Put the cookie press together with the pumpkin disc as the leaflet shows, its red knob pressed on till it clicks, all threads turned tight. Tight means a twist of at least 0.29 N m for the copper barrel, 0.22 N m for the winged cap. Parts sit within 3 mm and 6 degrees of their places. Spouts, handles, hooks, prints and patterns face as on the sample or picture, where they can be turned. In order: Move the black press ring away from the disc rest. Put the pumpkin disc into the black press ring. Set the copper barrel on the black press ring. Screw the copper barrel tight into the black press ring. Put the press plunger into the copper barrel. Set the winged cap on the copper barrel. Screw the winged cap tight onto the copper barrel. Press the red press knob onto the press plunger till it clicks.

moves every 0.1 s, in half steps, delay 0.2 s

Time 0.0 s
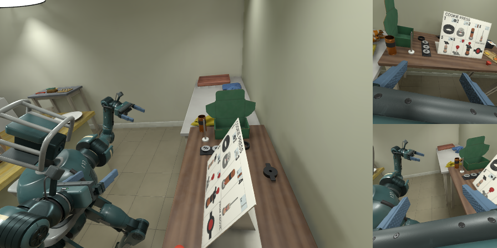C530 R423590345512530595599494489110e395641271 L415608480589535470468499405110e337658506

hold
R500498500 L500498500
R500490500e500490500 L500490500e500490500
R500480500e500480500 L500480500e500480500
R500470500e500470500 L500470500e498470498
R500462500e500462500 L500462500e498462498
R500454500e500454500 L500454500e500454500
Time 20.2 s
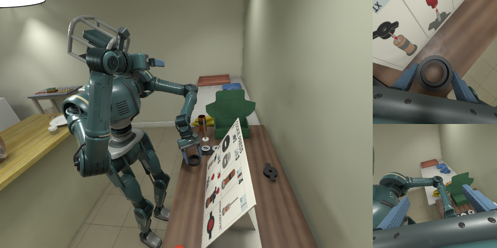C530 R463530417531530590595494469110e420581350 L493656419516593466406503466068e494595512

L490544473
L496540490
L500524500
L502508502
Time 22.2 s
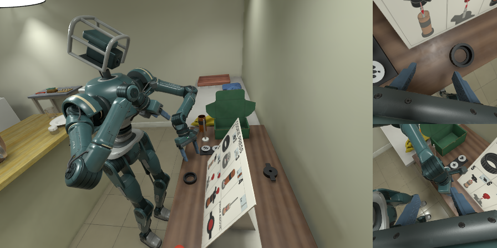C530 R464592425535580549583497445063e410590347 L492653433524593472431496428075e494599520

R550608533485522510500 L520440612495436507500
R557600542489522510500 L517440611493438507500
R565592551491522509500 L518442613493440509500
R571584556493522507500 L518448615494440511500e471460598
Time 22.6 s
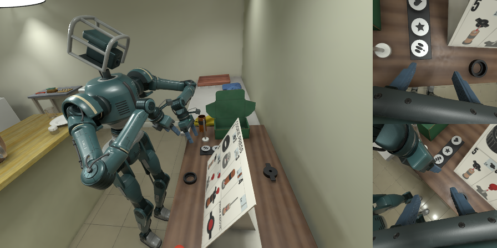C530 R473617431534588534574496433063e416598353 L496641457531593482473490404075e493595538

R576578561495522507500 L520456616492438515500
R579572565499522506500 L523464618493440519500
R579568567501520506500 L525480620496440523500
R579564565501518504500 L527492619498440527500
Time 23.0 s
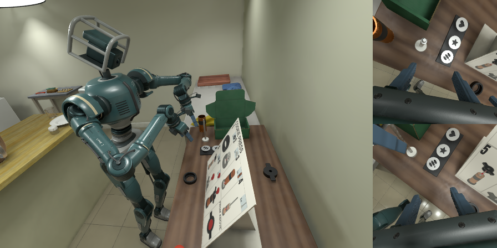C530 R488635443533591524563497423063e429605367 L500630481529595489518483403075e486587559

R570560556500516502500 L531508619501440530500
R558556546502512502500 L530520615503442532500
R539544528502508502500 L525528593504454528500
R520532513 L518532566503468520500
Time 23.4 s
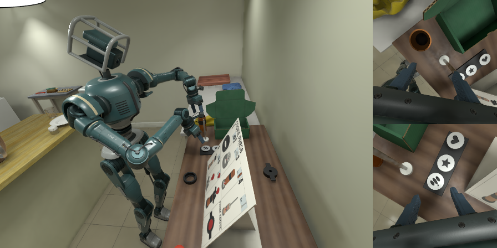C530 R503649455533592520553499415063e438609385 L506629507512599497560490421075e473580577

R509516503 L512534535504482512500
L504530512
R502500500 L500518500
hold
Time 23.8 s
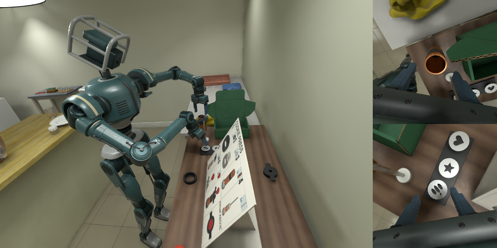C530 R506655458533592519551500414063e440611391 L509636519499600500576501435075e468579582

hold
hold
R500506498
R499516496
R501530496
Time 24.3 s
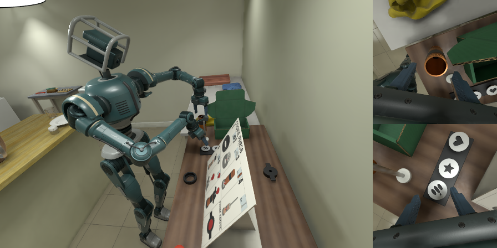C530 R507655458533592520551500414063e440611391 L509638519500600500576501435075e468580582

R506540497
R508542501
R511540504
R509530507
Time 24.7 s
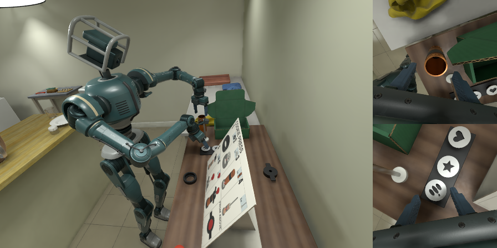C530 R507661457533592520551500414063e439613391 L509637519500600500576500435075e468580582

R507520505
R504510501
hold
hold
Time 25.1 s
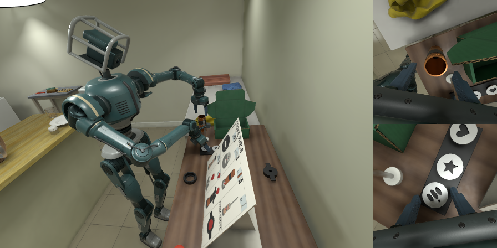C530 R509667458533592520551500414063e438615394 L509637519500600500576500435075e468580582

R500500500500500500487
hold
hold
hold
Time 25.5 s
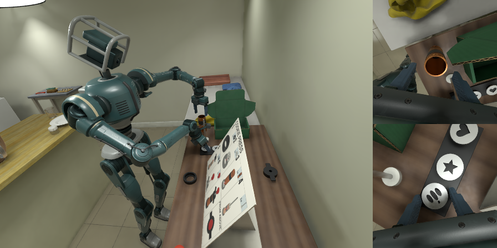C530 R509668458533592520551500414054e438615394 L509637519500600500576500435075e468580582

hold
R500500500500500500497
R500500500500500500497
R500500500500500500497
hold
R500498500
R500486500
R497474496
R486470476498508500500
R474476447496518501500e479506457
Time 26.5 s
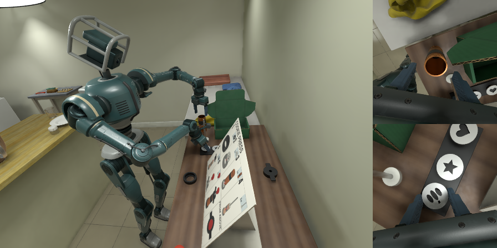C530 R509667458533592520551500414052e438615394 L509637519500600500576500435075e468580582

R456484416496528503500
R443490394497536505500
R437492384498540502500
R435494383500542502500
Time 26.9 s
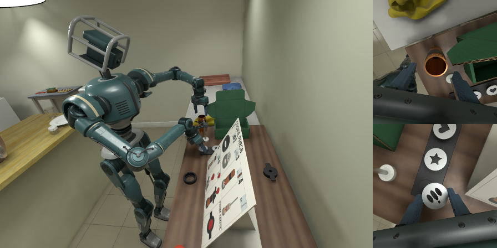C530 R503662448534593514541498409052e434615385 L509638519500600500576500435075e468580582

R433496383502542502500
R438498388504538497500
R446504403504532497500
R458510426502524498500
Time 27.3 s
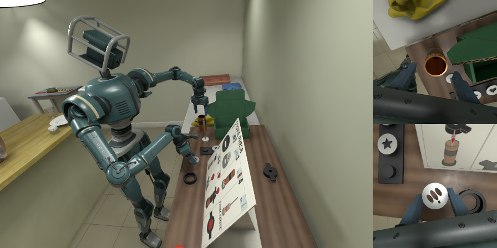C530 R490660423536593503512499401052e419617367 L509637519500600500576500435075e468580582

R477516459500514498500
R492518487
R500514498
hold
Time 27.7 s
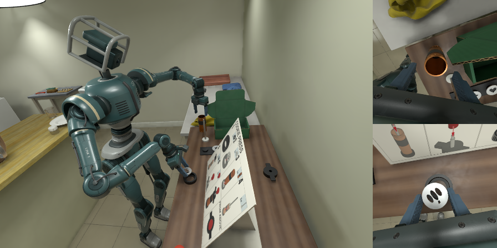C530 R481661408539592498494500400052e405616358 L509637519500600500576500435075e468580582

hold
hold
R506500499
R511504494
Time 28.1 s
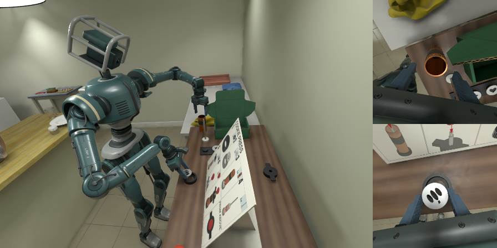C530 R481663407539592497493500400052e405617358 L509637519500600500576500435075e468580582

R517510491
R517516491
R511518494
R504516497500500500511
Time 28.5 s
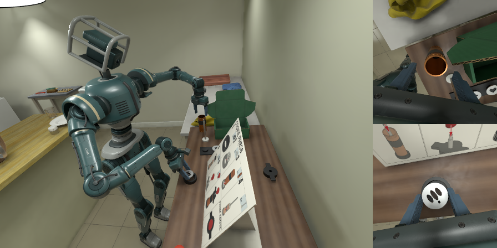C530 R483665406539592497493500400052e405617358 L509637519500600500576500435075e468580582

hold
R500502500
hold
hold
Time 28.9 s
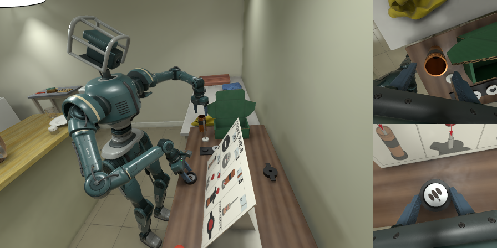C530 R484667406539592497493500400063e406618359 L509637519500600500576500435075e468580582

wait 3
L502508500
L504516499
L504526499
L502534502
L500538502
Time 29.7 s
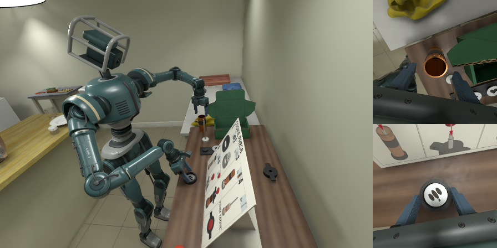C530 R484667405539592497493500400063e406618359 L509639519500600501576501435075e468580581

L500538500
L500530500
L500520500
hold
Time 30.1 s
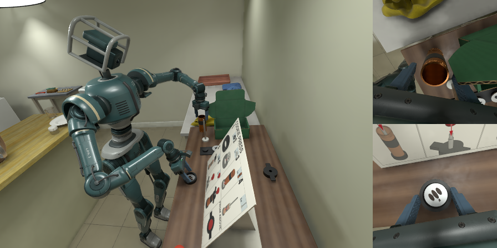C530 R484667406539592497493500400063e406618359 L510647519500600501576501435075e468582581

hold
L500500500498500500472
hold
hold
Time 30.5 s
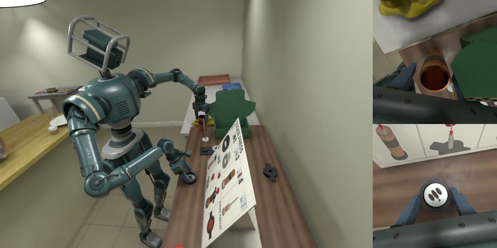C530 R484667405539592497493500400063e406618359 L510649519500600501576501435075e469583581

hold
hold
hold
L500500500500500500493
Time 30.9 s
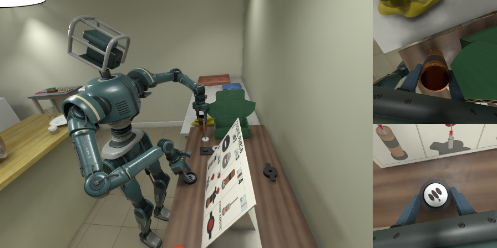C530 R484667405539592497493500400063e406618359 L510649519500600500576500435052e468583581

L500500500500500500504
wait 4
R500488500 L500486500
R498476498502498500500 L497474496500500498500
R495476495513486494500 L482472476499500494500
R488484490524474484531 L466478451496500490500e507496495
R475494484528464471500 L449482421492500485500e516500487
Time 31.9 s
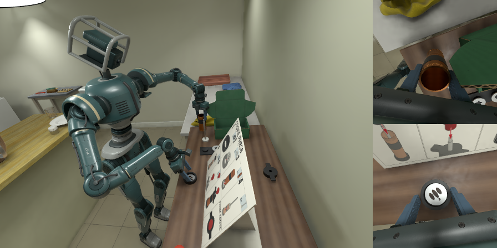C530 R484664405539592499495501400063e406617358 L509646519501600500576499435052e468582581

R463500482526460459500 L438484400489500481500e528520471
R458500480514464447500 L434488391489502481500e542534455
R461496484504472437500 L442490386487502484500
R475492496500480433500 L455490382488500486500
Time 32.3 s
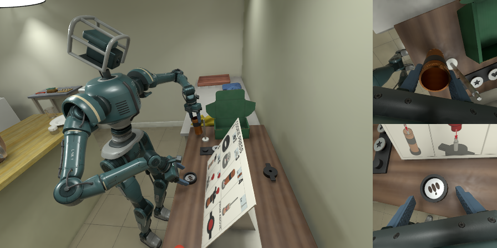C530 R478663402555579528523517404089e387611349 L498642501513599494575486435052e472583578

R494490503501484439500e432524521 L469490379486500488500
R511500508500490460500 L487490377486500490500
R522510509499498482500 L501492374487500496500
R517508507 L512492373490502502500e538524383
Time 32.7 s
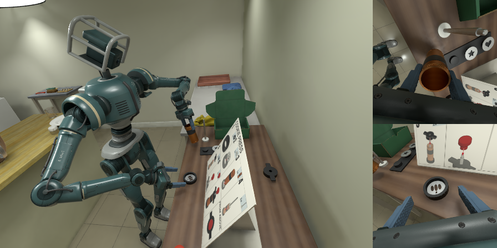C530 R474662401579549538542502409094e368610348 L490640475523596485573473437052e483593561

R507504503 L519492374495502505500e532510382
L515492374499502508500e525502375
L507494375504500512500
L495494379508500515500
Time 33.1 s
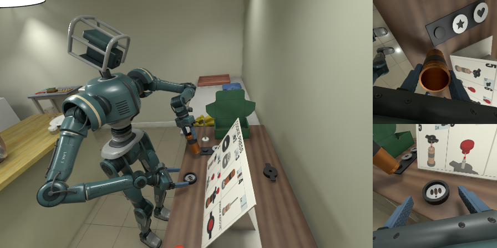C530 R477664402581545538542500409094e368615351 L492639448521596480573471438052e492599536

L486494383513500516500
L474496389517500518500
L469500395519500515500
L470506414516502514500
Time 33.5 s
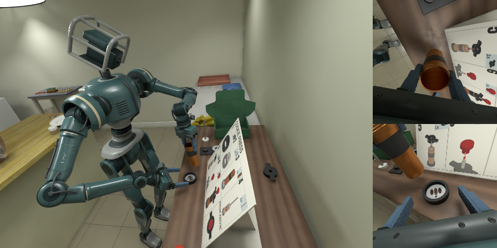C530 R477664402581546538542500409094e368615351 L490638423510599488575484436052e493598507

L474510437514502512500
L487516468
L496518488
L500514500
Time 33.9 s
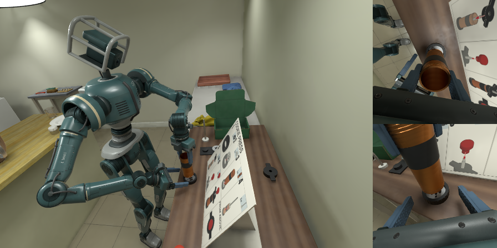C530 R477664402581546538542500409094e368615351 L484639406500600500576500435052e485594482

hold
hold
hold
R504504501
R511510504e506514511
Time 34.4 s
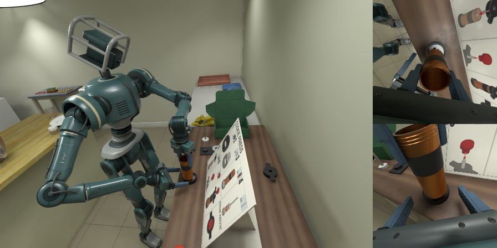C530 R477664402581546538542500409094e368615351 L484642406500600500576500435052e484595481

R520516509e513524518
R525520514
R530522513
R528522514
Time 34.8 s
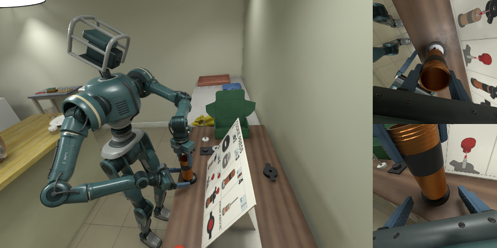C530 R480666404581546538542500409094e371619354 L484641406500600500576500435052e484594481

R522518511
R515510508
R507504503
hold
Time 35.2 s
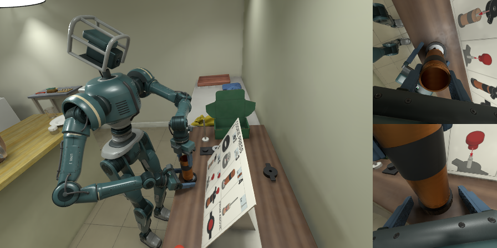C530 R485670406581546538543500409094e375622357 L484642406500600500576500435052e484594481

hold
R500500500500500500463
hold
hold
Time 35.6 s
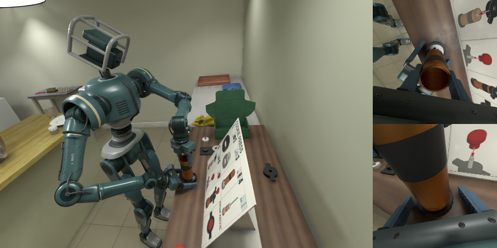C530 R485671406581546538543500409094e376623357 L484641406500600500576500435052e484594481

hold
hold
hold
hold
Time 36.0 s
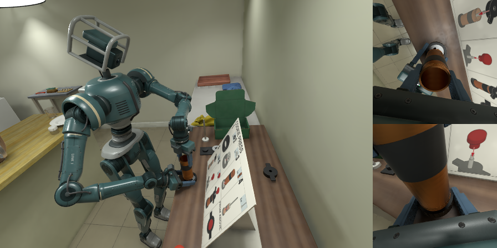C530 R485671406581546538543500409068e376623357 L484641406500600500576500435052e484594481

hold
L502502502
L507502503
L509506507
L509508509
L507512507
L503516504
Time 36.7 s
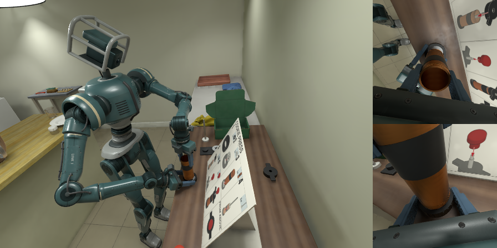C530 R485671406581546538543500409067e376623357 L485642407500600500576500435052e484595482

L500514500
L500510500
hold
hold
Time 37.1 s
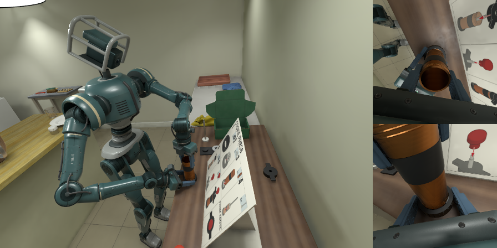C530 R485671406581546538543500409067e376623357 L486645407500600500576500435052e484596482

hold
L500502500
L500504500500502500500
L500504500502524500500
L500502500502552498500
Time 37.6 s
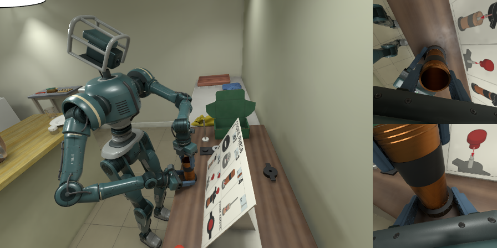C530 R485671406581546538543500409067e376623357 L486646407500600500576500435052e484596482

L500502500500584498500
L502502500500608498500
L502502500500620498500
L502502498500622498500
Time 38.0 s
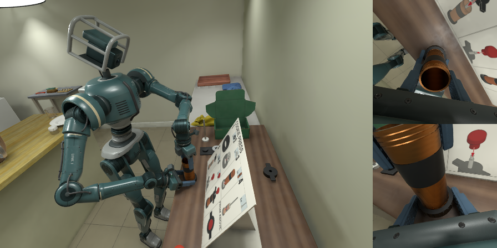C530 R485671406581545538542500409067e376623357 L486646407500600500539500408052e485594482

L500502498498622498500
L500502498498622498500
L500502498498622498500
L499504496498624498500
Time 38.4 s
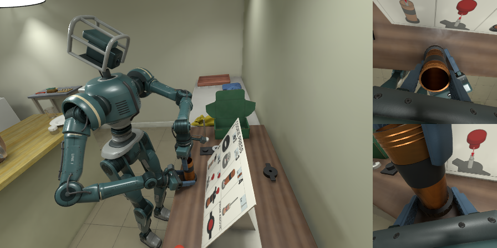C530 R485671406581546538542500409067e376623357 L486646407499600501462501407052e486591482

L499504496496622499500
L497504496496622501500
L497504496496624501500
L496504499498624500500e503500504
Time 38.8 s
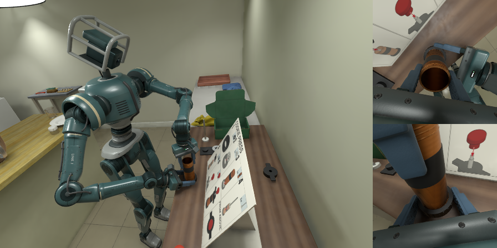C530 R485671406581546538542500409067e376623357 L486646407500600501404501471052e486588481

L496504499498622500500
L496504499498622500500
L496504499498622502500
L496504499498622502500
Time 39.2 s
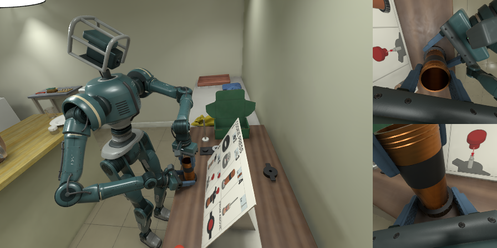C530 R485671406581545538542500409067e376624357 L486646407501600501418500557052e487587482

L496504501498624502500
L496504501498624502500
L496504501500622500500
L496504501500622500500
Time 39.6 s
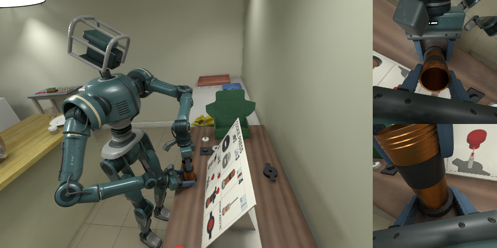C530 R485671406581546538542500409067e376624357 L486646407501600500493500600052e487585482

L496504503500624502500
L496504503500620502500
L496504503500598502500
L496504503500572502510
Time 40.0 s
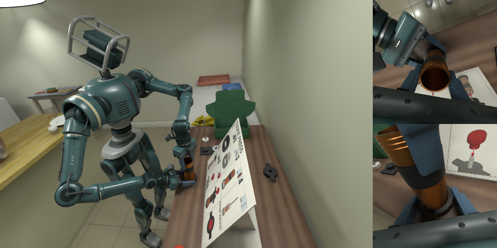C530 R485671406581546538542499409067e376624357 L486646407501600500574499568052e487583482

L496504503500540502509
hold
L500500500
hold
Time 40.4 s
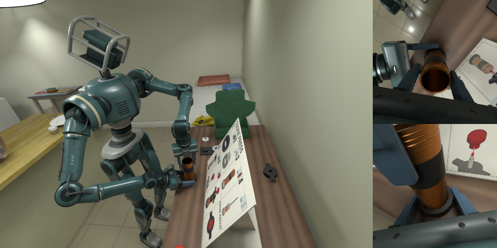C530 R485671406581546538542500409067e376623357 L486647407500600500598500519061e488583482

hold
hold
L502500498502474502500
L503500495504446501500
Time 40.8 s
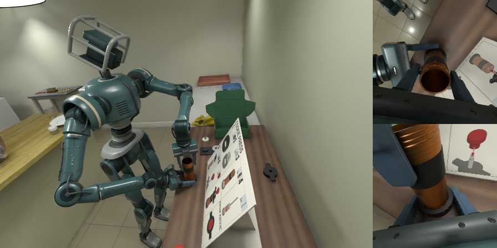C530 R485671406581546538543500409067e376623357 L486647407500600500598500519061e488583482

L501500496504416501500
L500498498502392500500
L500498500502380500500
L500500500502378500500e498512502
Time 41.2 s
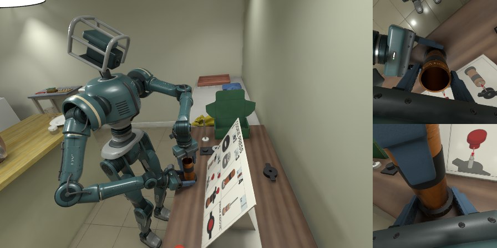C530 R485671406581546538543500409067e376623357 L486647407499600502579500561061e487583480

L500502500502378498500
L502500500502378498500
L500500500502378498500
L500500500502378500500
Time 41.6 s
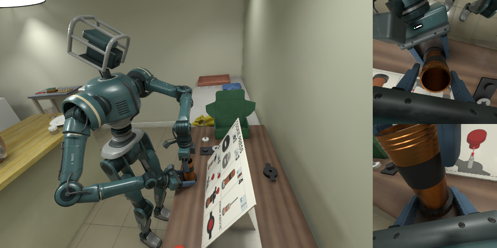C530 R485671406581546538542500409067e376623357 L486647407499600502502498600061e486585481

L500500500502378500500
L502500500502378500500
L500500500502378498500
L500500500502378498500
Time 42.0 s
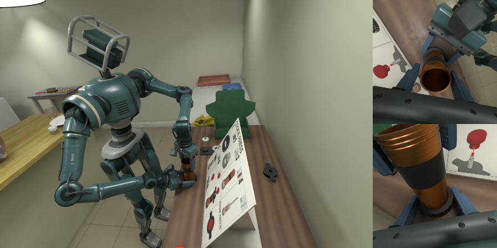C530 R485671406581546538543500409067e376623357 L486647407498600501423498564061e486586481

L500500500502378500500
L500500500502378500500
L500500500504378499500
L500500500502378500500e498512498
